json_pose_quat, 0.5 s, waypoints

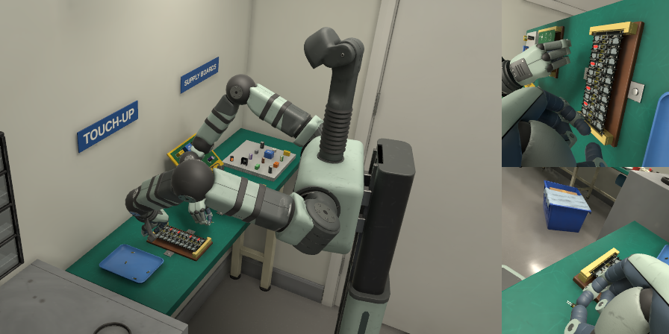R 383 -122 34, -46 -1 -89, -2 100 -1, 0, tips 15 32 91, 16 44 92, 5 36 58, -8 35 51. L 521 31 76, 37 -15 -92, 52 85 7, 4, tips 14 -27 91, 15 -51 92, 5 -37 62, -8 -34 55. Base. Camera 89 1257 1049, 11 -86 -49, -98 -18 8
{"right": {"position": [0.383, -0.122, 0.034], "rotation": [0.237, 0.009, -0.971, 0.005], "gripper": 0.000, "thumb": [0.015, 0.032, 0.091], "index": [0.016, 0.044, 0.092], "middle": [0.005, 0.036, 0.058], "ring": [-0.008, 0.035, 0.051]}, "left": {"position": [0.521, 0.031, 0.076], "rotation": [0.203, 0.272, 0.940, -0.021], "gripper": 0.004, "thumb": [0.014, -0.027, 0.091], "index": [0.015, -0.051, 0.092], "middle": [0.005, -0.037, 0.062], "ring": [-0.008, -0.034, 0.055]}, "base": [0.000, 0.000, 0.000]}

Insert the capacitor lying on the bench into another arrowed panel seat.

{"right": {"position": [0.397, -0.095, 0.058], "rotation": [0.027, 0.202, -0.979, 0.007], "thumb": [0.015, 0.035, 0.089], "index": [0.017, 0.042, 0.091], "ring": [-0.008, 0.034, 0.051]}, "left": {"position": [0.521, 0.031, 0.077], "middle": [0.005, -0.037, 0.063]}}
